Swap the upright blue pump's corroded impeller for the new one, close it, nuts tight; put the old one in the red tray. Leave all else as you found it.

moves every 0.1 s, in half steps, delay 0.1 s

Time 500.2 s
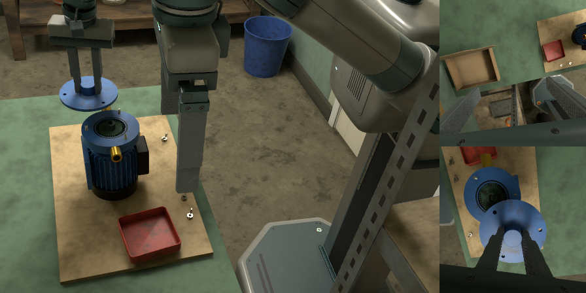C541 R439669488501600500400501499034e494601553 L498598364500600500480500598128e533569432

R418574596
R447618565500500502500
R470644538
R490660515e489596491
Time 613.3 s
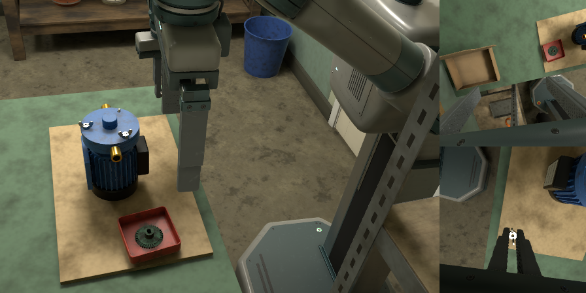C541 R482689514499600500406499467013e499604596 L499598365500600500480500598128e533569432

R450400431502364500500
R438430415500366500500
R431460405500370500500
R426482404500372500500
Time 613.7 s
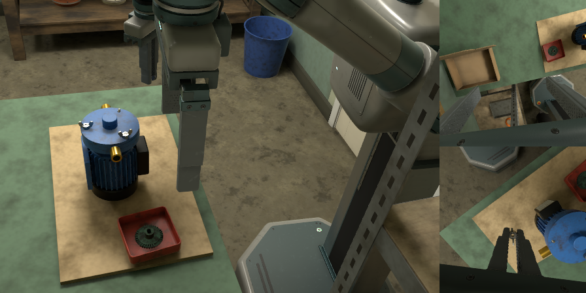C541 R473670502501600500463500407013e497599586 L499598365500600500480500598128e533569432

R431498409498372502500
R441520422498370502500
R455536439498376502500
R472548463498402502500e486558449
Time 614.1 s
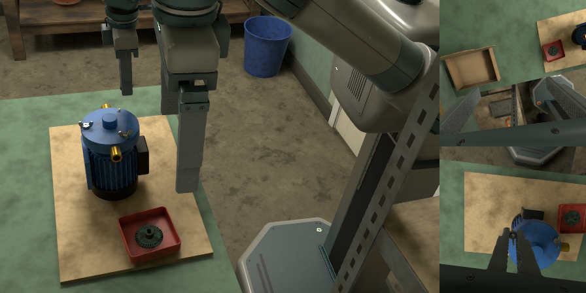C541 R462670487501600500534500406013e493604569 L498598364500600500480500598128e533569432

R486546482500436502500
R496530496500466502500
hold
R502502502498496502500
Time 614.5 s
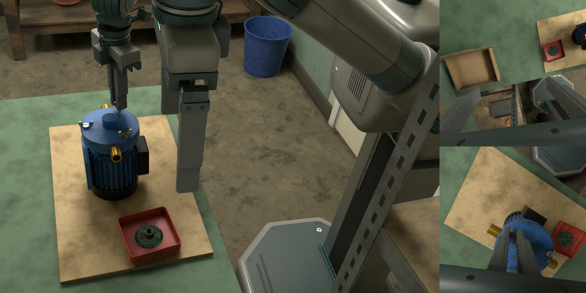C541 R459677484500600500566500424013e492611563 L499598365500600500480500598128e533569432

hold
hold
R502504502500500500500
R500506502
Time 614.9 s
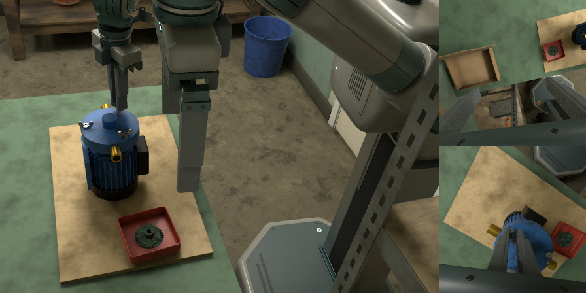C541 R459677484500600500566500425013e491611563 L499598365500600500480500598128e533569432

R500510502
R502510502
R502512502
R502512502
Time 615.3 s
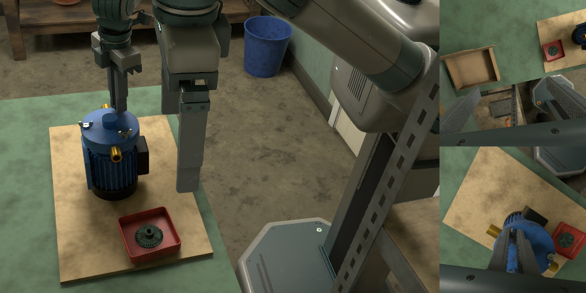C541 R459679484500600500566500425013e491612563 L499598364500600500480500598128e533569432

hold
hold
hold
hold
R502502502500546500500
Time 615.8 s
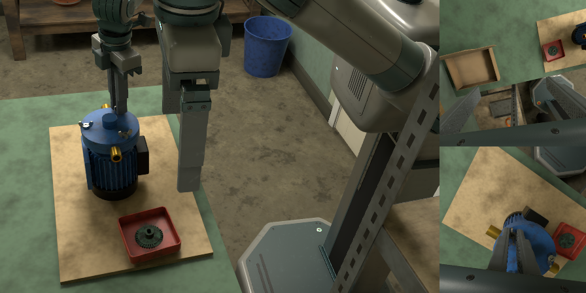C541 R459680484500600500566500425013e491613563 L499598365500600500480500598128e533569432

R502502502500592500500
R502502502500632500500
R502502502500644500500
R502502502500650500500e501490494
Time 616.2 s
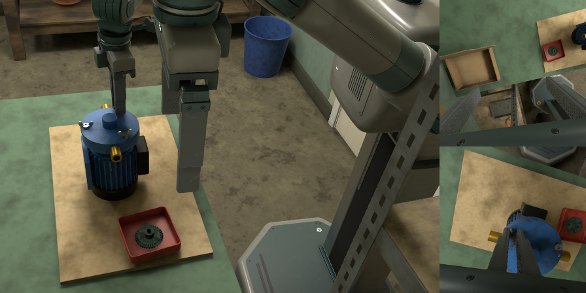C541 R459680484500600500534500406013e491613563 L499598365500600500480500598128e533569432

R502502502500650500500
R502502502500650500500
R502502502500650500500
R502502500500650500500
